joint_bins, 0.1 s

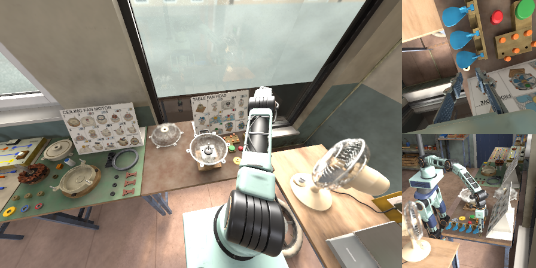R joints 26 78 -17 39 18 65 -39, 611 -365 77, -1 0 -100, -1 100 0, 39. Torso joints 456. Base. Camera -3 121 789, 65 -12 -75, -18 -98 0

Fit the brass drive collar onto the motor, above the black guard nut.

130 134 128 121 128 129 129 72 128 128 128 128
